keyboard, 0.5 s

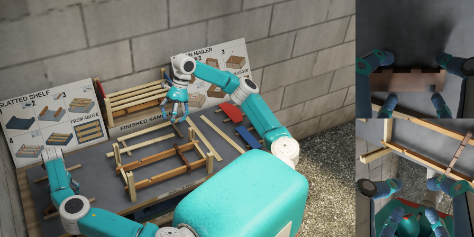R -34 994 1137, -22 89 -39, 98 20 -9, 45, tips 0 -30 123, 30 0 123, 0 29 123, -30 0 123. L -470 1250 980, 0 100 0, -13 0 99, 71, tips 0 42 123, 43 0 123, 0 -42 123, -42 0 123. Base. Camera 1293, -1 66 75, 100 2 0

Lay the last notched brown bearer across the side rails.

L> f4 s1
